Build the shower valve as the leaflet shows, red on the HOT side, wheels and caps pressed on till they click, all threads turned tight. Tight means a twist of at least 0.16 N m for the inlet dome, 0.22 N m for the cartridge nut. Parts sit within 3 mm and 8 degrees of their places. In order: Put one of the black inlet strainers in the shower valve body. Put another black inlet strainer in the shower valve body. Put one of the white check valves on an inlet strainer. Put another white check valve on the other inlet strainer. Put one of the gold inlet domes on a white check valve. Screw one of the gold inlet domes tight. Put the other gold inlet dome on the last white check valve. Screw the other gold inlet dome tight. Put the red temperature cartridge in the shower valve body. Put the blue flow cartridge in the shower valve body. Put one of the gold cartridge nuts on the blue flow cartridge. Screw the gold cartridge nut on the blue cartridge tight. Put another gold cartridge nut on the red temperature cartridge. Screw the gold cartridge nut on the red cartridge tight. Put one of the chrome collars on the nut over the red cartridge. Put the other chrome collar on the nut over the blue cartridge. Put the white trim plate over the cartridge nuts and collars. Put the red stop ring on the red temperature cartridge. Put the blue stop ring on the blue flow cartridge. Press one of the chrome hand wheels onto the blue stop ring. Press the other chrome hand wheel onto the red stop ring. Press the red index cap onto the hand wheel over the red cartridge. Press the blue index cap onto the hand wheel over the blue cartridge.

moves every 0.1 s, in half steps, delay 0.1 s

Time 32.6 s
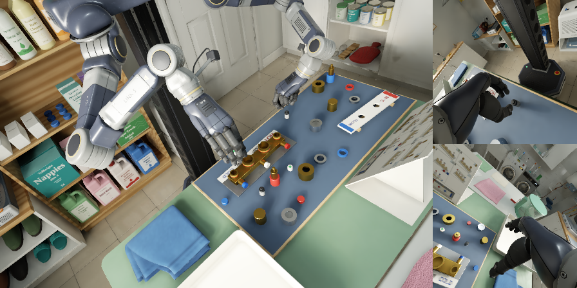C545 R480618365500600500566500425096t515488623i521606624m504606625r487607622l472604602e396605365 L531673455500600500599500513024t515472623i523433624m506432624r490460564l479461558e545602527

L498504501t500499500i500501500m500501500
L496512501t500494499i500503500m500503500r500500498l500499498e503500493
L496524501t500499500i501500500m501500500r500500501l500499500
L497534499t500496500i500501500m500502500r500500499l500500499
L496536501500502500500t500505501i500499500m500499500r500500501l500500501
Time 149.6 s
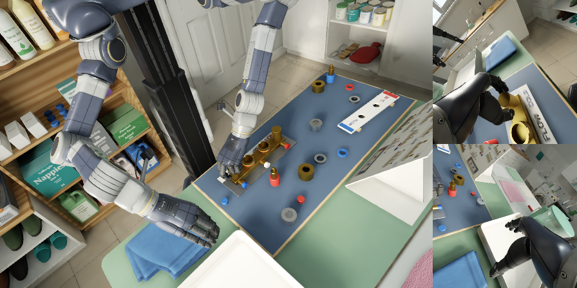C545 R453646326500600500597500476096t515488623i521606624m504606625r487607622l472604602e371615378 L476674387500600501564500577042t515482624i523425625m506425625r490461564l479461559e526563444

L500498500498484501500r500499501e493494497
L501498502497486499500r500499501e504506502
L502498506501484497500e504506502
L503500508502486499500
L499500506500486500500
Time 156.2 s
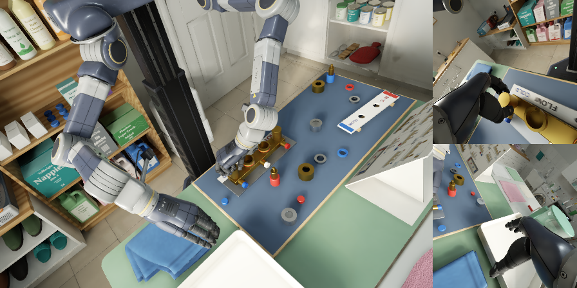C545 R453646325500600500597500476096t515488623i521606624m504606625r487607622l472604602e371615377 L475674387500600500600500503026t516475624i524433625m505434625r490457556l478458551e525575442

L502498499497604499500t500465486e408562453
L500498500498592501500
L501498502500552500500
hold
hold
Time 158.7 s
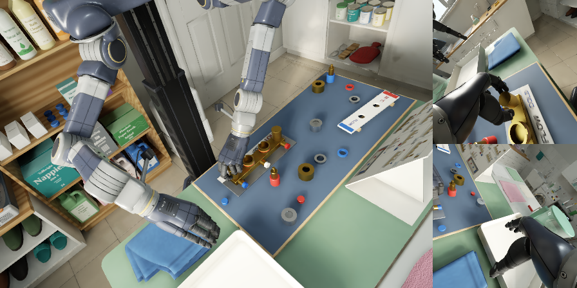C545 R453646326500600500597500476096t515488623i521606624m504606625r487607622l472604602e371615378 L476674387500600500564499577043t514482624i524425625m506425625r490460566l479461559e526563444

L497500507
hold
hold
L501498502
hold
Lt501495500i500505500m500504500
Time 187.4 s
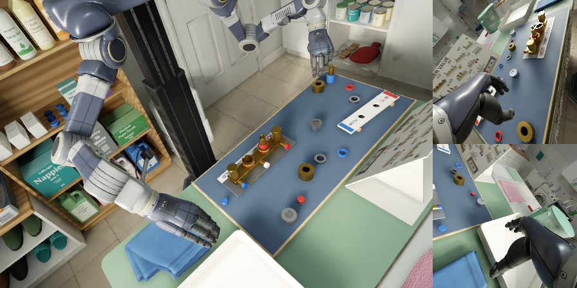C545 R453646326500600500597500476096t515488623i521606624m504606625r487607622l472604602e371615378 L563654477500600499502501600041t515481624i523425626m506425625r490459566l478461560e506638533

L569520582500502500500
L565528577
L559536567502502499500
L537540545
L518536524
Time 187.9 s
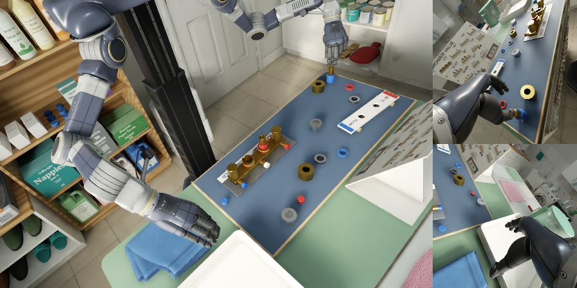C545 R454646326500600500597500476096t515488623i521606624m504606625r487607622l472604602e371615378 L582662499499600499504501600041t515481624i523425626m506425625r490459566l478461560e515630539

L504520509
L498506501
hold
hold
L498498501
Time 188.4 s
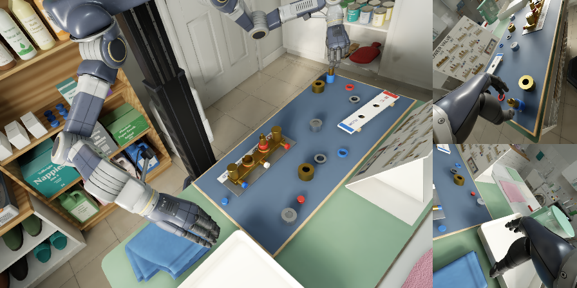C545 R453646326500600500597500476096t515488623i521606624m504606625r487607622l472604602e371615378 L584667501500600500504500600041t515481624i523425626m506425625r490459566l478461560e516630539

hold
L497498499
hold
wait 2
L500512500500502500500
L501530502e500500500
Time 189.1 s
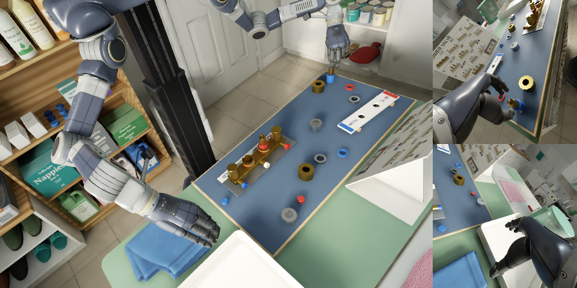C545 R453646326500600500597500476096t515488623i521606624m504606625r487607622l472604602e371615378 L584667501500600500504500600041t515481624i523425626m506425625r490459566l478461560e515630539

L501548502
L501556502
L497550499
L497536502
L498518501
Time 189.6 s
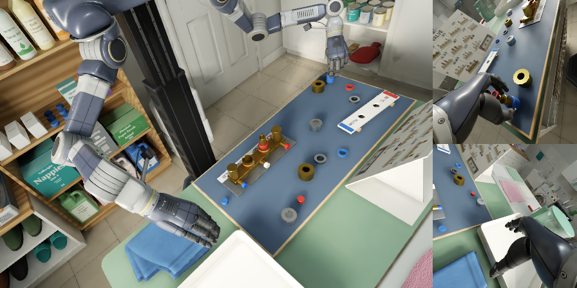C545 R454646326500600500597500476096t515488623i521606624m504606625r487607622l472604602e371615378 L585679501500600500505500600041t515481624i523425626m506425625r490459566l478461560e515632537

hold
hold
Lt500496500i500505499m500504500
Li500506499
L498498501499498498500t500496500i500505500m500505500
Lt500496500i500504500m500505500
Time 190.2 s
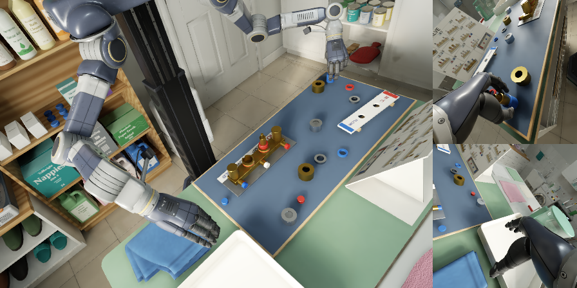C545 R453646326500600500597500476096t515488623i521606624m504606625r487607622l472604602e371615378 L585681501500600500505500600035t515479624i523429625m506428625r490459566l478461560e515632536

Li500504500
Lt500501500i500505500m500504500
Li500504500m500505500
L498500501500498500500i500499500
Lm500505500
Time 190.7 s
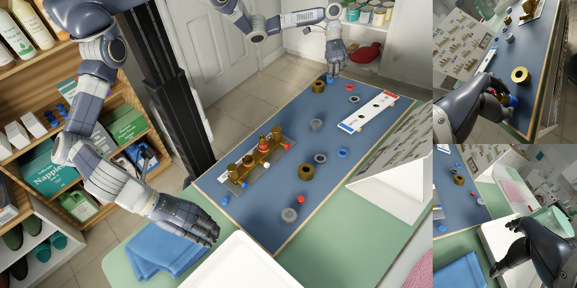C545 R453646326500600500597500476096t515488623i521606624m504606625r487607622l472604602e371615378 L585681501501600500504500600029t515478624i523434625m506434625r490459566l478461560e514632536

Lt501493499i500503499m500502499l501500499
Lt501488498i500507499m500504498r500500497l501500497
L498498501t500491498i500505499m500502498
L498486501500498500500m500503498r500500497l501500497
L496472498t500491498i499505499m500505498r500500497l501499497
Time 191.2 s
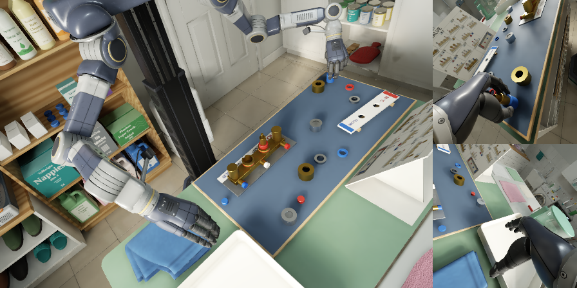C545 R453646326500600500597500476096t515488623i521606624m504606625r487607622l472604602e371615378 L585681501500600500503500600026t515476624i524435625m506436625r490460564l479461557e514633536

L489450491500496500500t501489498i499506499
L477432479500492500500r500500497l500500498
L459432460500488500500t502487498i499506498m500506498r500499497l500500498e474514501
L442440442500486500500t502486497i499507498m500507498l500500498e464522493
L431454428500488500500t502484496i499508497m500508497r500499497l500499498
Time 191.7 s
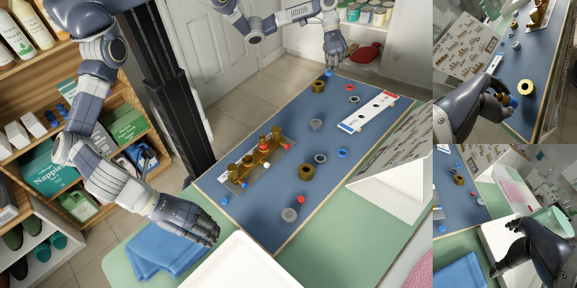C545 R454646326500600500597500476096t515488623i521606624m504606625r487607622l472604602e371615378 L580668496501600500497500600025t515476624i524436625m506436625r490460560l479461554e510634537

L427466423498488501500
L426476422498486501500r500499498l500499499e454538449
L426480422500486500500i498508498l500499499e451538437
L423482421500488500500
L425482423498488501500
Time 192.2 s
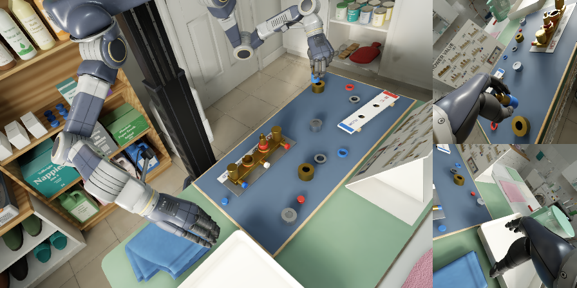C545 R453646326500600500597500476096t515488623i521606624m504606625r487607622l472604602e371615378 L561659475501600500484500599025t515476624i524436625m506436625r490458557l478459551e497644525

L425482423498488501500
L425482423501488502500
L425482423501488502500
L426482422500488500500
L427482423497486499500
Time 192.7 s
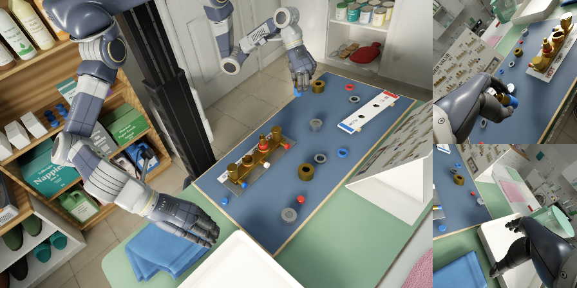C545 R453646326500600500597500476096t515488623i521606624m504606625r487607622l472604602e371615378 L540655453500600500472500596025t515476624i524436625m506436625r490458556l478459551e484649511

L426482425497486499500
L427482426500488500500e535498517
L428484428500488500500e592492530
L433486432500488500500e616484509
L435486431498488501500
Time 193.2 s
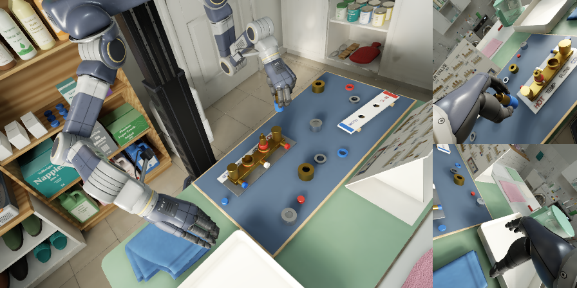C545 R453646325500600500597500476096t515488623i521606624m504606625r487607622l472604602e371615378 L520650432501600501460500592025t515476624i524436625m506436625r490458556l478459551e488649510

L431488426498486501500
L425492423499486503500
L422500422498488501500
L423512424498488501500e526474406
L432534435498488501500t502485496m499507497r499499499l500499500e506482426
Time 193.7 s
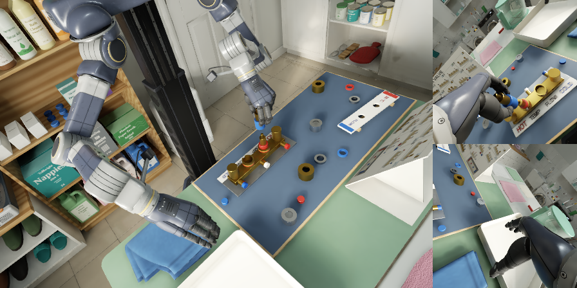C545 R453646325500600500597500476096t515488623i521606624m504606625r487607622l472604602e371615378 L501648411501600501449500586025t515476624i524436625m506436625r490458556l478459551e512642493

L446554447498488501500
L465558468498490501500
L482552488498492501500
L494536499
hold
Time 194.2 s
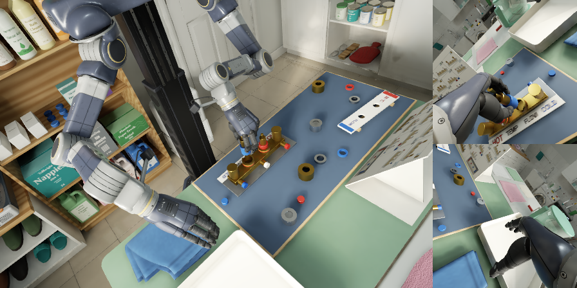C545 R453646325500600500597500476096t515488623i521606624m504606625r487607622l472604602e371615378 L488661398500600501441500581025t515476624i523435625m505436625r489457556l478458551e509641482

Li499509497m500506498
hold
hold
hold
hold
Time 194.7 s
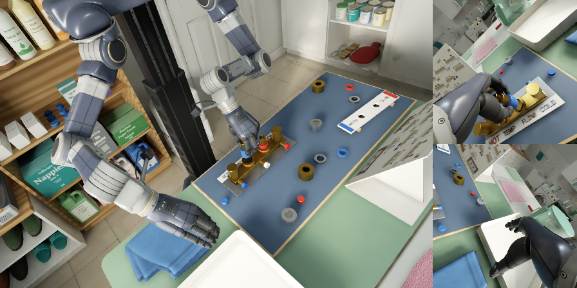C545 R453646325500600500597500476096t515488623i521606624m504606625r487607622l472604602e371615378 L488663398500600500441500580025t515476624i524436625m505436625r489457556l478458551e509641483

L501498504
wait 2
L499508503
L501516502500498500500
L501522502
L499524503
L499520503
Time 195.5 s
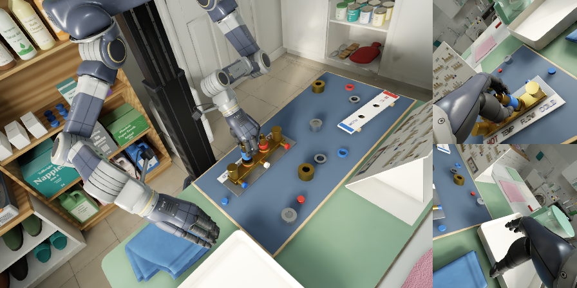C545 R453646325500600500597500476096t515488623i521606624m504606625r487607622l472604602e371615378 L488666398500600500440500580025t515476624i524436625m505436625r489457556l478458551e508642485

L501514504
hold
L499502503
hold
hold
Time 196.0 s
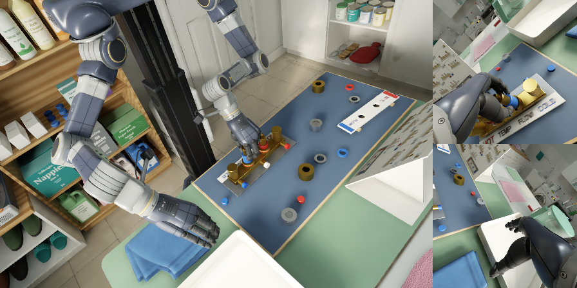C545 R453646325500600500597500476096t515488623i521606624m504606625r487607622l472604602e371615378 L488670398500600500440500580025t515475624i524436625m505436625r489457556l478458551e506643487

L501508504
L501518504e501500509
L501522504
L501520504
L501512504
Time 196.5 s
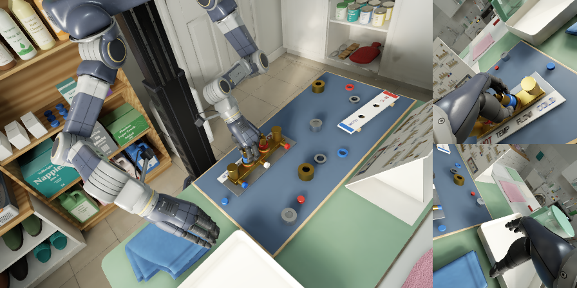C545 R453646325500600500597500476096t515488623i521606624m504606625r487607622l472604602e371615378 L488673398500600500440500580025t515475624i524436625m505436625r489457556l478458551e506643488

hold
hold
hold
L501502504
L501498504
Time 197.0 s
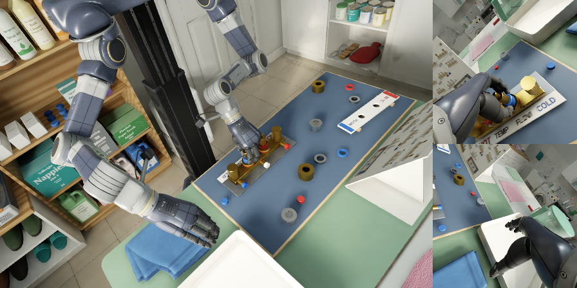C545 R453646326500600500597500476096t515488623i521606624m504606625r487607622l472604602e371615378 L489674398500600500440500580024t515475624i524435625m505436625r489457556l478458551e506644489

L499498503500496500500
L499498503499492498500t500486497i498511497m501506498
L501498504499490498500
L501498504500488500500
L499498503500488500500
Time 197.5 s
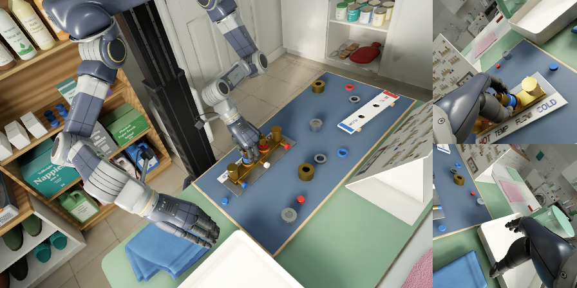C545 R453646326500600500597500476096t515488623i521606624m504606625r487607622l472604602e371615378 L489673398501600500435500576025t514475624i524436625m507435625r489457556l478458551e506643487

L499500503500490500500
L499502503
L501504504t503485497i499509497
hold
hold
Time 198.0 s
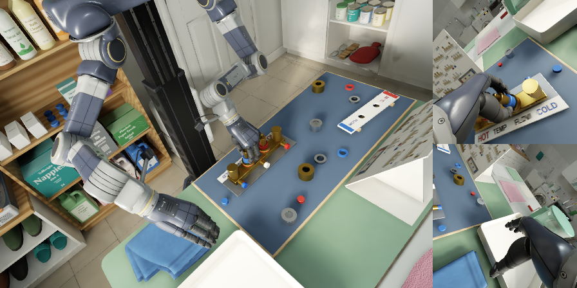C545 R453646326500600500597500476096t515488623i521606624m504606625r487607622l472604602e371615378 L489673398500600500431500572024t514475624i524436625m507435625r489457556l478458551e505643486

hold
L499502503
L499498503t504485496
L499498503500506500500
L499498503500512500500
L501498504498516501500
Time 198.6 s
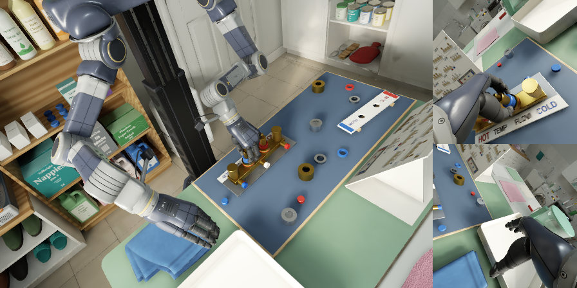C545 R453646325500600500597500476096t515488623i521606624m504606625r487607622l472604602e371615378 L489673398500600501433500574025t515475624i524436625m507436625r489457556l478458551e505643486

L501498504497516499500
L499498503499516498500
L499498503500516500500
L499498503500518500500e509498511
L499498503500516500500
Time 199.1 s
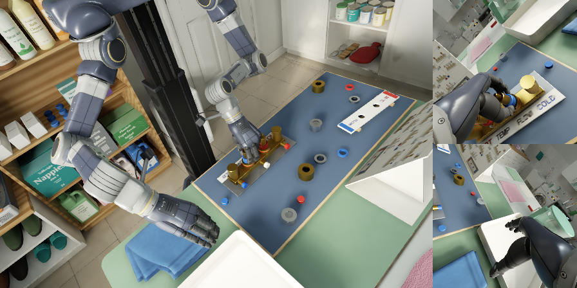C545 R453646326500600500597500476096t515488623i521606624m504606625r487607622l472604602e371615378 L489673398500600500445500583025t518475624i524435625m507436625r489457556l478458551e505644490

L499500503500510500500t498485496
L498504504
hold
hold
Lt496486497i498511497m500505499
hold
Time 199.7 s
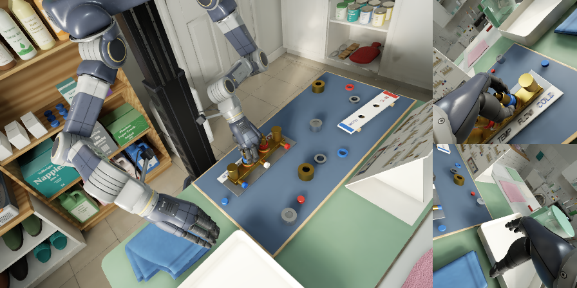C545 R453646326500600500597500476096t515488623i521606624m504606625r487607622l472604602e371615378 L489674398501600500450500587025t518475624i524435625m506436625r489457556l478458551e506644491

hold
L499500503
L499496503
L499496503500494500500t496485496m500505498
L499498503498488501500
L499498503498486501500
L501498504500486500500
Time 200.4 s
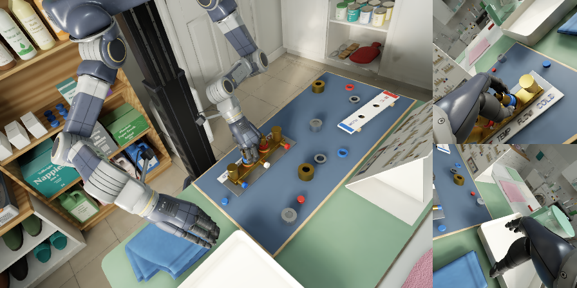C545 R453646325500600500597500476096t515488623i521606624m504606625r487607622l472604602e371615378 L489674398500600500446500584025t516475624i524435625m506436626r489457556l478458551e506644490

L501498504500486500500
L499498503500486500500
L499498503500486500500
L501498504500486500500
L501498504500486500500
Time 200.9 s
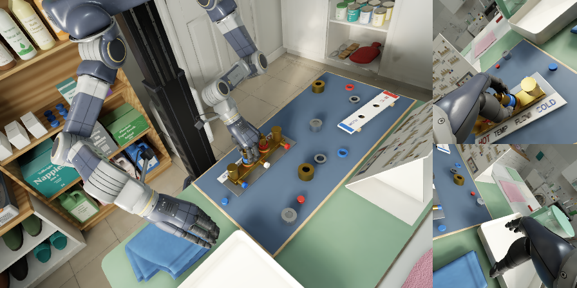C545 R453646325500600500597500476096t515488623i521606624m504606625r487607622l472604602e371615378 L488673398500600500435500576025t514475624i524435625m506435626r489457556l478458551e505643487

L501498504500486500500
L501498502500486500500t502486497
L501498502500486500500
L499498503500486500500
L499498503500488500500
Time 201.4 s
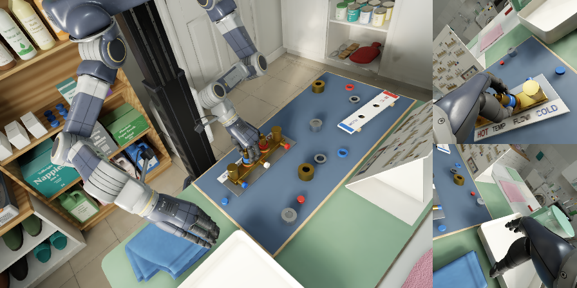C545 R453646326500600500597500476096t515488623i521606624m504606625r487607622l472604602e371615378 L488673398500600500425500567025t513475624i524436625m506435626r489457556l478458551e504643484

L501502504500492500500t503485497
L501504504
hold
L499500503t504485496
hold
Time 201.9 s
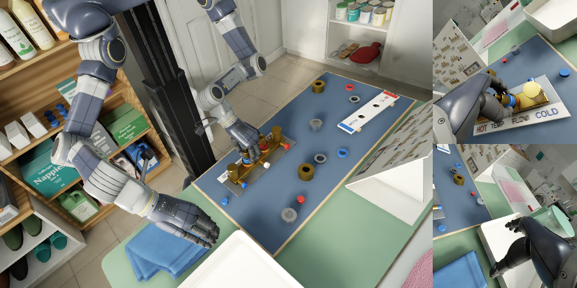C545 R453646325500600500597500476096t515488623i521606624m504606625r487607622l472604602e371615378 L489674398500600500421500562025t513475624i524436625m506435626r489457556l478458551e504643482

hold
L499500503500508500500
L499502503500514500500
hold
hold
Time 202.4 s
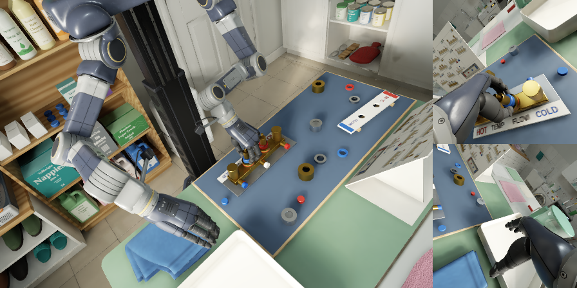C545 R453646326500600500597500476096t515488623i521606624m504606625r487607622l472604602e371615378 L489674398500600500425500566025t515476624i524436625m506436625r489457556l478458551e504643484

hold
Rr500499500
Ri501500500m501500500r500480501l501492504
Ri502500500m502500500r501448487l503463506
Ri502500500r502437457l507439486
Rr502458447l506447460
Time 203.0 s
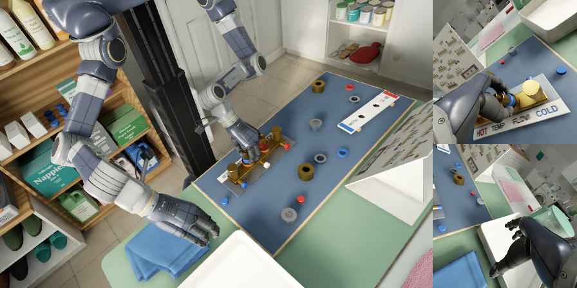C545 R453646326500600500597500476096t515488623i522605624m505606625r488567616l474579609e371615378 L489674398501600500425500566025t515476624i524436625m506436625r489457556l478458551e504643484

Rr502486461l505473456
Rr501499487l501496474
Rr500500498l500500491
R503498505t500504501i501493501m500496500r500500497l500501495 L499502503t502488498i498508498m500504499
R514502514500496500500t500512501i501485501m500488500 Lt501496499i499503499m500501499
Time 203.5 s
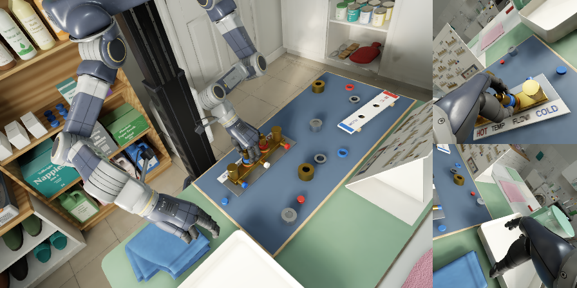C545 R453646326500600500597500476096t515488623i523605624m506606625r490540569l479539563e371615378 L489674398501600500425500566025t515476624i524436625m506436625r489457556l478458551e504643484

R532508527500490500500i500486501m500488500 Lt500501500i500499500m500499500
R555516543500486500500t500513500i500489500m500488500l500500499 Lt500502500i500498500m500498500
R571520556500482500500t500512500i500496500m500488500e532508491 L499498503t500503500i500497500m500496501
R581522564500480500500t500507500i500496500m500495500e539506486 L501480504t500504500i500496500m500495501
R584522564499478498500t500505500i500496500m500495500e546506486 L503456505500502500500i500494500m500491501r500502504l501502503e516490484
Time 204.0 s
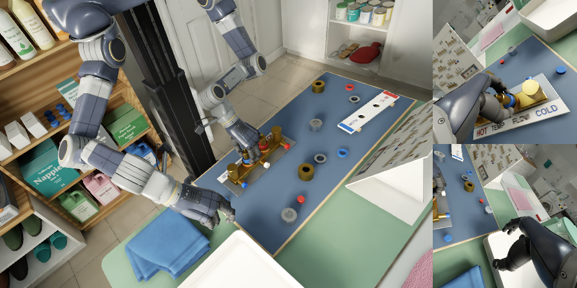C545 R467650335500600501599500488066t515507624i524588626m506587625r490540566l479539560e376617376 L488674398500600500425500566031t515479624i524433625m506433625r489457556l478458551e504643484

R584524564499478498500t500505500i500498500m500498500e552506487 L513436516500510500500t500501500i500495500m500494500r500501504l500501503e521490498
R582524565500480500500t500515499i499494500m500493499r500501498l500500498 L528430532500520500500t500499500r500502507l500501504e520498523
R583524567500480500500t500504500i500498500m500498500r500501500l501500500 L545438554500528500500l500501502e510510558
R584522564499478498500t500496500i500499500 L559448571500530500500r500500504l501502504e493518584
R581522564499478498500i500502500r500500501l500500501 L567460578500530500500r500500502e458526593
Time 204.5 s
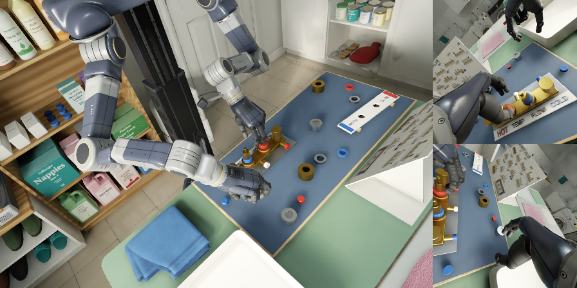C545 R490657352500600501600500508051t515517624i523582626m506582625r490540565l479539559e390618373 L496658407500600500437500578038t515480624i524427625m506426625r490460563l478460555e508643489

R580522562500480500500t500495500 L568470580500532500500r500500502l501501504e422528581
R580522562500480500500i500501500 L570472580500532500500l501500502e412522559
R580522562499480498500 L572470582501530497500r500500501
R582524561499478498500 L572472582501530497500
R583524563499478498500 L572474582502532499500e512496518
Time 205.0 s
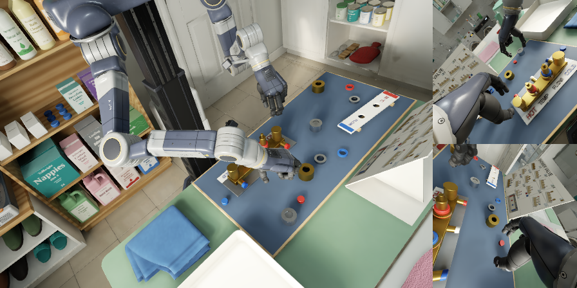C545 R512664369500600500596500528059t515510624i523584626m506583625r490540566l478539560e410617372 L515649428500600499462501593038t515480624i524427625m506426625r490460566l479461559e489649508

R580526562499480498500 L572478582502532499500e545490528
R575528558499480498500 L567482578502530499500
R556528544500484500500 L549494559501524502500
R533526528501490497500 L530506538501516502500
R511518512501494497500 L511508517500508500500
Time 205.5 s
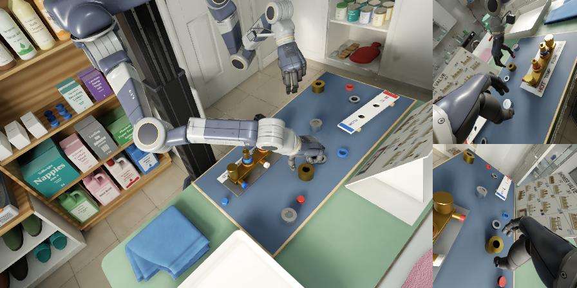C545 R532672383499600500589501545059t515510624i523584626m506583625r490540566l478539560e433615378 L532645447500600499487501599038t515480624i524427625m506426625r490459566l479461559e495647514

R499506503 L498502504
hold
R497498499
hold
hold
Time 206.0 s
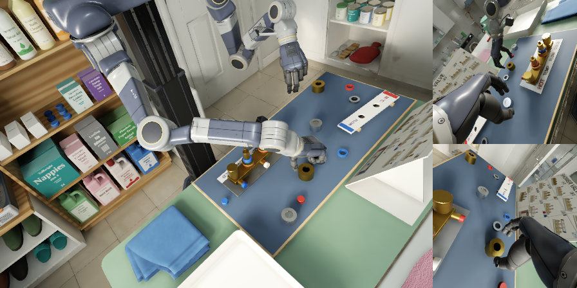C545 R533673384500600500589500547059t515510624i523584626m506583625r490540566l478539560e435615380 L533646448500600499489501599038t515480624i524427625m506426625r490459566l479461559e494647514

L497500499
hold
hold
R497498499
hold
hold
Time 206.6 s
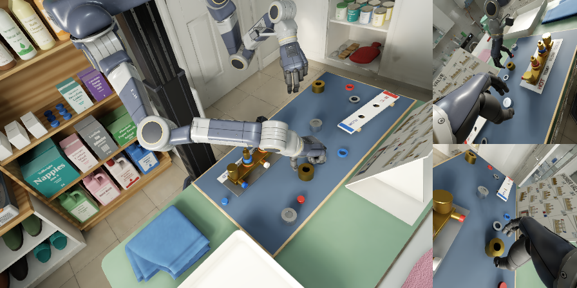C545 R533673384500600500589500546059t515510624i523584626m506583625r490540566l478539560e435615380 L533646448500600499489501599038t515480624i524427625m506426625r490459566l479461559e494647514

R498506501
R500516500
R500528500
R500534500
R498530501
R498522501
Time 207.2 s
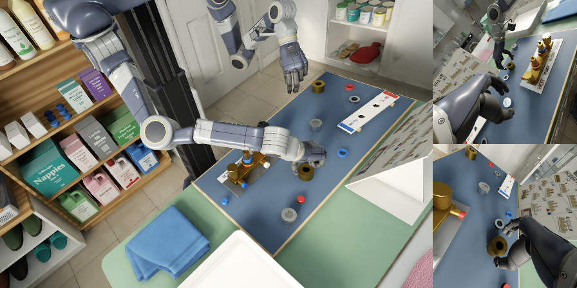C545 R533679384500600500589500547059t515510624i523584626m506583625r490540566l478539560e436617382 L533646448500600499489501599038t515480624i524427625m506426625r490459566l479461559e494647514

hold
R496502501
Re501492494
R498498501498502501500
hold
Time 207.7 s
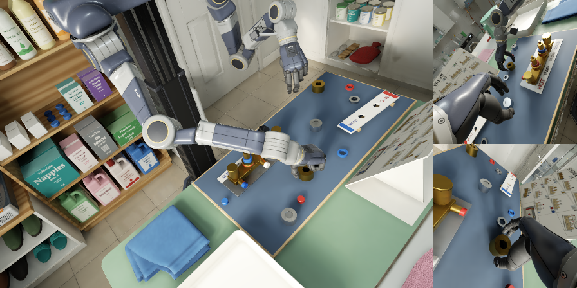C545 R533682384500600500588500547059t515510624i523584626m506583625r490540566l478539560e437617383 L533646448500600499489501599038t515480624i524427625m506426625r490459566l479461559e494647514

hold
Rt500505500i500497500m501496500
R496498501501498497500t500506500i500496500m501495500
Ri500495500m500495500
Rt500504500i500495500m500495500
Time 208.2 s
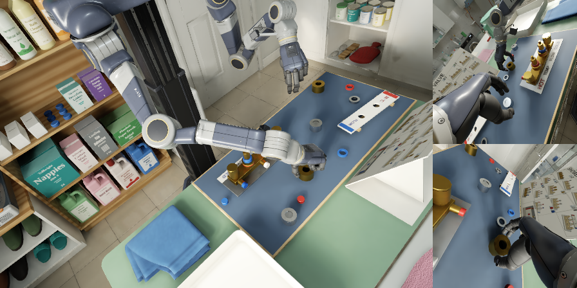C545 R533682384500600500589500546053t515513624i523581626m507580625r490540566l478539560e437616382 L533646448500600499489501599038t515480624i524427625m506426625r490459566l479461559e494647514

Rt500504500i500495500m500495500
Rt500499500i500495500m500495500
R498500501500498500500t499500500i500499500m500499500
Rt501515498i500493499m500494498r500500499l501500499
Rt502531493i499487497m499488496r500500497l501500497
